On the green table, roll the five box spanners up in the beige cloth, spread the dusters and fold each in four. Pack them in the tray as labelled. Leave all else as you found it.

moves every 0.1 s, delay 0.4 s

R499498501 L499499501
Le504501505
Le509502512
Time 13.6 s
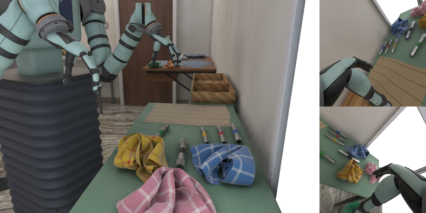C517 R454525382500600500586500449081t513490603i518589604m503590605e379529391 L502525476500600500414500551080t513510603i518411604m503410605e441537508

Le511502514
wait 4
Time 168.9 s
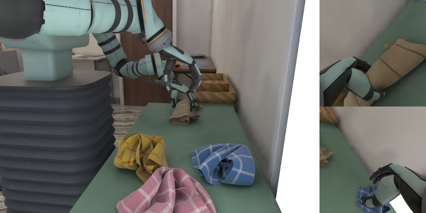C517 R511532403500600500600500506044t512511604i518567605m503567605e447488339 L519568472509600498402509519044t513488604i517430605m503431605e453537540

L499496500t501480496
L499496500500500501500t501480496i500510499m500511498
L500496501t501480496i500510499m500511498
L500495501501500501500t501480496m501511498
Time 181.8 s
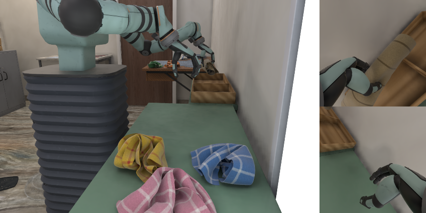C517 R519532456500600500600500506044t512511604i518567605m503567605e455488391 L559541579490599502402490515014t515471603i518444604m504446605e477518610

B500503500
B500505500
B500506500
B500506500
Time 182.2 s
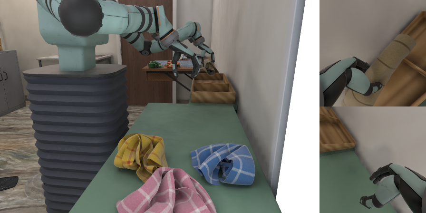C517 R519532456500600500600500506044t512511604i518567605m503567605e455488392 L559540579490599502402490515014t515471603i518444604m504446605e477518610

B500507500
B500509500
B500509500
B500509500
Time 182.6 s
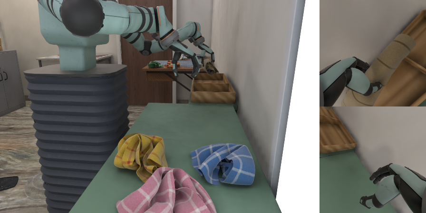C517 R519532458500600500600500506044t512511604i518567605m503567605e455488394 L560540582490599502402490515014t515471603i518444604m504446605e477518613

B500510500
B500511500
B500510500
B500510500
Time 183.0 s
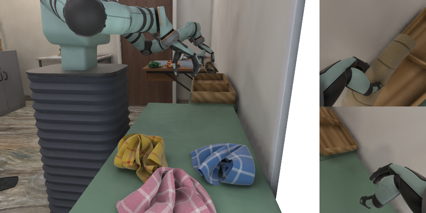C517 R520532462500600500600500506044t512511604i518567605m503567605e456488398 L560540586490599502402490515014t515471603i518444604m504446605e477518616

B500510500
B500510500
B500509500
B500508500
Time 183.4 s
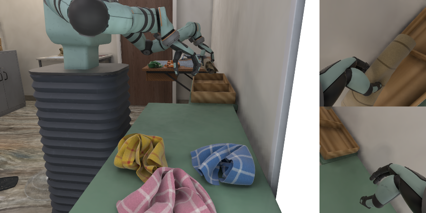C517 R521532466500600500600500506044t512511604i518567605m503567605e456488402 L561541590490599502402490515014t515471603i518444604m504446605e478518621

B500507500
B500507500
B500506500
B500504500
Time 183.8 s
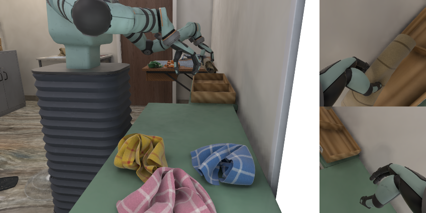C517 R521532471500600500600500506044t512511604i518567605m503567605e457488406 L561541595490599502402490515014t515471603i518444604m504446605e479518625

B500503500
hold
hold
hold
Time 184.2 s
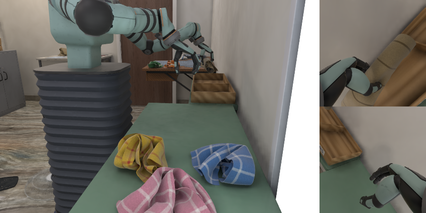C517 R522532474500600500600500506044t512511604i518567605m503567605e457488409 L562541597490599502402490515014t515471603i518444604m504446605e479518628

L497504497500501501500
L496511496501503502500
L496514496501503503500
L496514497500503503500
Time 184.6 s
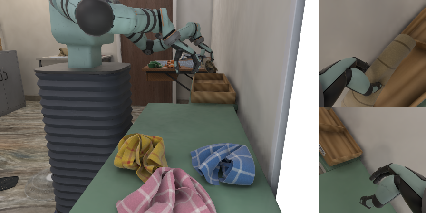C517 R522532474500600500600500506044t512511604i518567605m503567605e457488409 L562540597490599502402490515014t515471603i518444604m504446605e479518628

L496514496500503503500
L496513496501503503500
L497510497501502503500
L498507498501501503500
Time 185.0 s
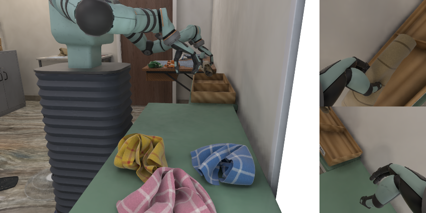C517 R522532474500600500600500506044t512511604i518567605m503567605e457488409 L561547596486599503403486519014t515471603i518444604m504446605e478519627

L500506499501500502500
L500506500500500502500
L500505499500500503500
L501505499501500503500
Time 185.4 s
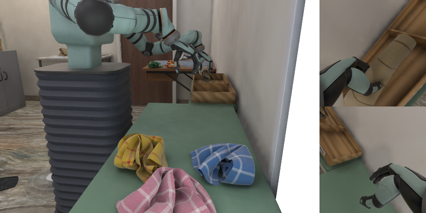C517 R522532474500600500600500506044t512511604i518567605m503567605e457488409 L560553595481598504404481522014t515471603i518444604m504446605e479520625

L502504499501500502500
L503502499501500502500
L503500499501500503500
L503500499500500503500
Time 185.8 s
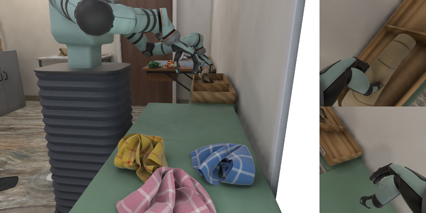C517 R522532474500600500600500506044t512511604i518567605m503567605e457488409 L560557594477597505405476522013t515471603i518444604m504446605e480520623

L504501499500500502500
L504500499501500502500
L501499499
hold
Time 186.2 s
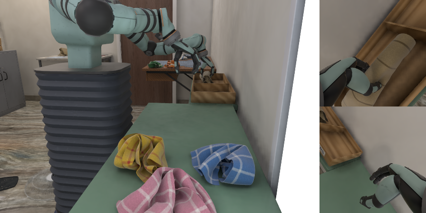C517 R522532474500600500600500506044t512511604i518567605m503567605e457488409 L562560594472596506407471522013t515471603i518444604m504446605e483519621

hold
hold
hold
hold
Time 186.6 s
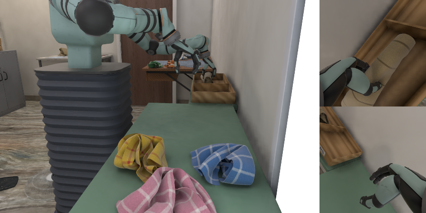C517 R522532474500600500600500506044t512511604i518567605m503567605e457488409 L563561594470595507407469522013t515471603i518444604m504446605e485518619

L500497500
hold
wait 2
L500497500500500501500
L502499500500500502500
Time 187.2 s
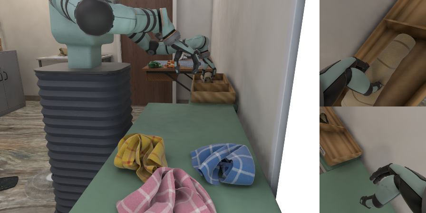C517 R522532474500600500600500506044t512511604i518567605m503567605e457488409 L563561594470595507407469522013t515471603i518444604m504446605e485518619

L503500499501500503500
L504500498501500503500
L504499499500499502500
L504500500500499502500
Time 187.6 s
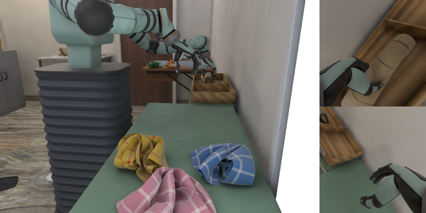C517 R522532474500600500600500506044t512511604i518567605m503567605e457488409 L564561594469595507408468522013t515471603i518444604m504446606e486517619

L504500499501500503500
L504500499501500503500
L504499499501500502500
L504500499501500502500
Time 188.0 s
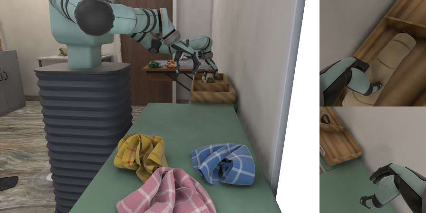C517 R522532474500600500600500506044t512511604i518567605m503567605e457488409 L566563594464593508410463521013t515471603i518444604m504446606e490515616

L504500499501500502500
L504501499500500502500
L504502499500500502500
L504501499501500502500
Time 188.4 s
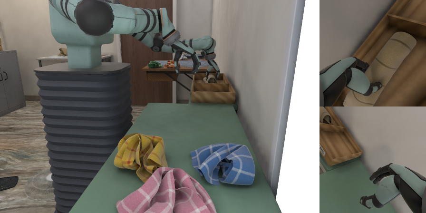C517 R521532474500600500600500506044t512511604i518567605m503567605e457488409 L568563593460591509411459520013t515471604i517444604m504446605e494512612

L504501499501500502500
L503501500i500510498
Lm500508497
L499498500
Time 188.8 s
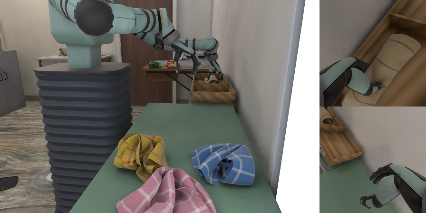C517 R521532474500600500600500506044t512511604i518567605m503567605e457488409 L570564593457590510413456520013t515472604i517445604m504447605e497509608

L498498500t500480492m500509497
hold
hold
hold
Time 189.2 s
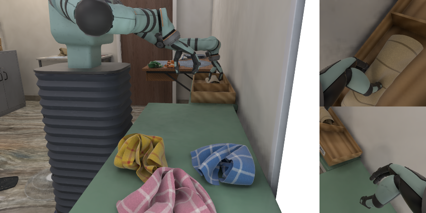C517 R521532474500600500600500506044t512511604i518567605m503567605e457488409 L571565593456589510413455520013t515472604i518445604m504447605e499507607

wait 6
L499497500
hold
hold
Li499510497
hold
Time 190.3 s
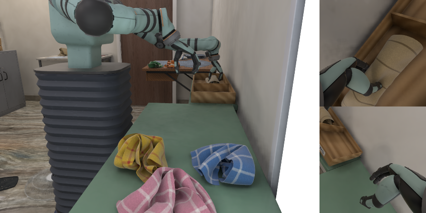C517 R521532474500600500600500506044t512511604i518567605m503567605e457488409 L571565593456589510413455520013t515472604i518445605m504447605e499508607

hold
hold
hold
L498498500500500498500
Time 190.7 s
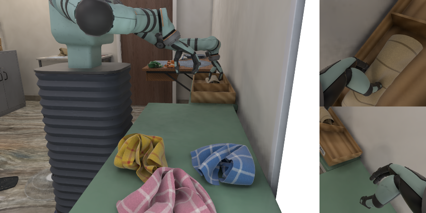C517 R522532474500600500600500506044t512511604i518567605m503567605e457488409 L571564593456589510413455520013t514472604i517445605m504447606e499508607

L497501501499500497500
L498501501499500497500t500485495i500508498m500507497
L498500501499500497500t499497499i501502500m500500499
L499500501499500497500t498506501i501498501m500496500
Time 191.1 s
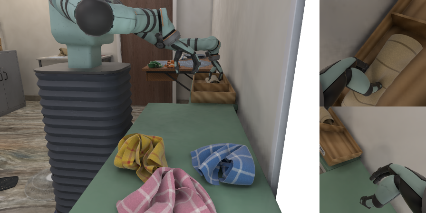C517 R522532474500600500600500506044t512511604i518567605m503567605e457488409 L571564593457590510412456520013t514472604i517445604m504447606e498508608

L499500500499500497500
L499499500499500497500t498510500i500494500m500492500
L498499500499500497500t499505500i500498500m500498500
L498499500499500497500t499509500i500493500m500494500
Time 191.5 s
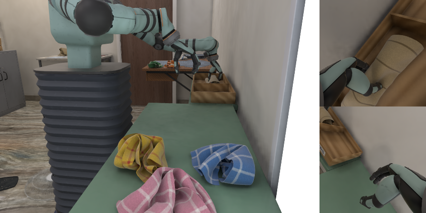C517 R521532474500600500600500506044t512511604i518567605m503567605e457488409 L571565593461592509411460520017t514475604i518444605m503446605e496511609

L499498500500500497500t500502500i500496500m500498500
L499498500500500497500t500506500i500491500m500493500
L498498500499501497500t501501500i500498500m500497500
L498498501499500497500t501506500i500495500m500492500
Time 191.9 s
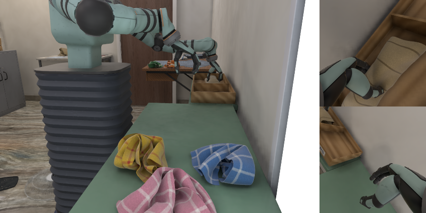C517 R522532474500600500600500506044t512511604i518567605m503567605e457488409 L571565593465593507409465521031t512483605i518438605m503440605e494513611

L498498501499500497500t500502500i499500500m500497500
L498498500499500497500t500507500i500495500m500493500
L498498500499500497500t500503500i500498500m500498500
L499498500499500497500t500507500i500493500m500494500
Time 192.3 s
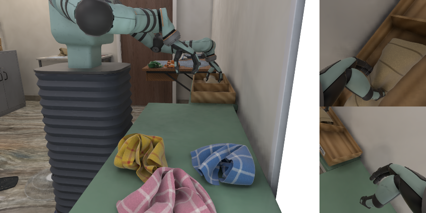C517 R522532474500600500600500506044t512511604i518567605m503567605e457488409 L571565593470595507407469521043t513488605i518431605m503433606e492514613

L499498500500500497500t500503500i500496500m500498500
L498498500500500497500t500507500i500494500m500494500
L498498500499500497500t500504500i500498500m500497500
L499498500499500497500t500507500i500496500m500494500
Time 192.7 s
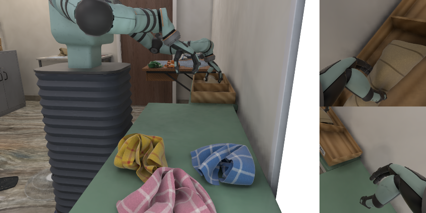C517 R521532474500600500600500506044t512511604i518567605m503567605e457488409 L571565593475597506406474522056t513494605i518425606m503426606e490516615

L499498500499500497500t500504500
L498495500499500497500t500504500i500496500m500495500
L498491501499499497500t500504500i500497500m500496500
L498488501499499497500
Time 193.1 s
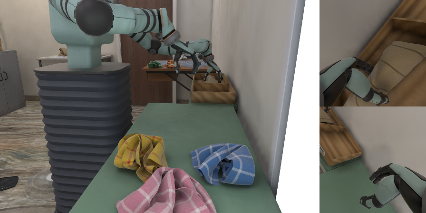C517 R521532474500600500600500506044t512511604i518567605m503567605e457488409 L571565593478598505405478522066t513500605i518421606m503422606e488517616

L498488500500499497500t500503500i500498500m500497500
L498489500500499497500i500498500
L498488500499500497500
L496482501499500496500
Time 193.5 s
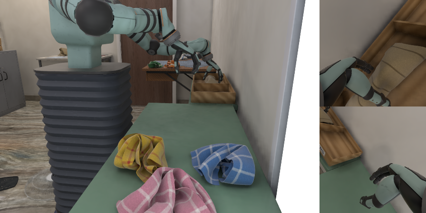C517 R522532474500600500600500506044t512511604i518567605m503567605e457488409 L571562593483598503404483521077t512506605i518416606m503416606e486518618

L493477501499499495500
L492475501498499494500
L492474501498499494500
L492475501499499495500
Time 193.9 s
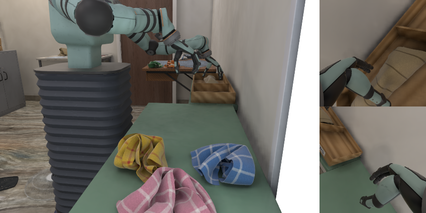C517 R522532474500600500600500506044t512511604i518567605m503567605e457488409 L570557593488599503403488521080t512507604i518414605m503414606e484518621

L493476501499500495500
L495485501499500497500
hold
hold
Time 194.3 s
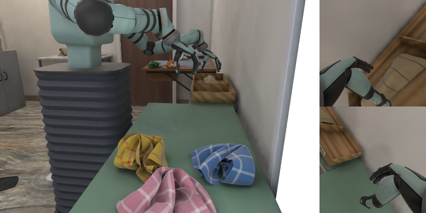C517 R521532474500600500600500506044t512511604i518567605m503567605e457488409 L568546593497600501402497519080t512507604i518414605m503414606e480519626

hold
hold
B500495500
B500486500
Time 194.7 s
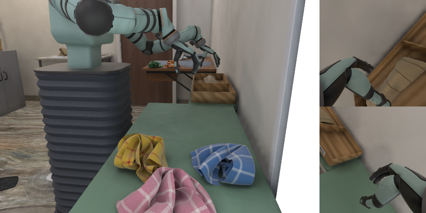C517 R522532474500600500600500506044t512511604i518567605m503567605e457488409 L567542594500600500402500519080t512507604i518414605m503414606e479519627

B500476500
B500467499
B500459499
B500451500
B500445500
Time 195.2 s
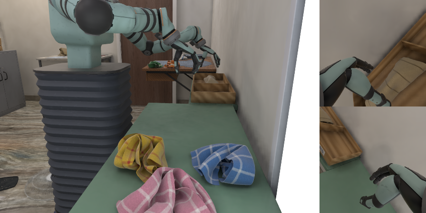C517 R521532469500600500600500506044t512511604i518567605m503567605e456488403 L566543589500600499402500519080t512507604i518414605m503414606e478519621

B500440499
L499498499 B500436499
B500434499
B500433499
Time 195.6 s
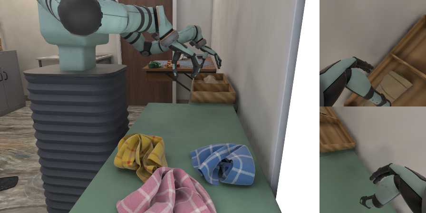C517 R518532450500600500600500506044t512511604i518567605m503567605e453488382 L563542570500600500402500519080t512507604i518414605m503414606e475519600

B500434499
B500436499
B500440499
B500445500
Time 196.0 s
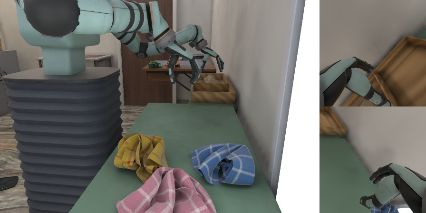C517 R514532422500600500600500505044t512511604i518567605m503567605e449488354 L560542541500600500402500520080t512507604i518414605m503414606e472519571

B500451500
B500459499
B500468499
B500477500
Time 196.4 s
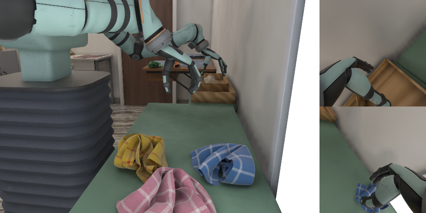C517 R509532393500600501600500505044t512511604i518567605m503567605e444488327 L556542512500600500402500520080t512507604i518414605m503414606e468519544

B500486500
hold
hold
R501499499500496500500 L496501486500507500500t500498501i500499500 B500500500
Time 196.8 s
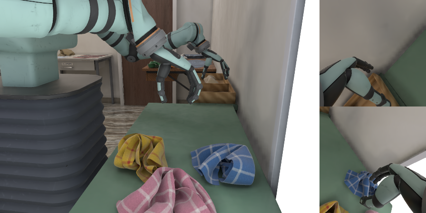C517 R507532376500600501600500505044t512511604i518567605m503567605e442488312 L553542495500600500402500520080t512507604i518414605m503414606e466519530

R502501493500492500500 L492502467500514500500t500496500i500503500m500504499
R503502488500491500500 L491501459500516500500i500503500
R503502488500491500500 L491501459500516500500t500496500i500502500m500504500
R503502490500490499500 L491502461500516500500t500498500i500499499
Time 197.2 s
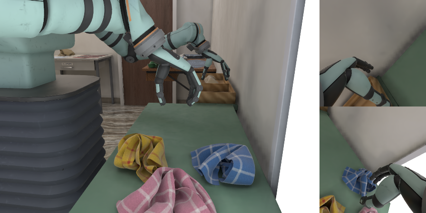C517 R507532374500600500600500507044t512511604i518567605m503567605e441487310 L552543491500600500403500524080t512507604i518414605m503414606e466519527

R503501492500490499500t501500500 L491503463499516500500t500498500i500497498m500503500
R503501492500491500500 L491503464499515500500i500493498
R503501492500491500500 L491502463500516500500t500499499i500492498m500504500
R503501491500491500500 L492502463500516500500t500497500
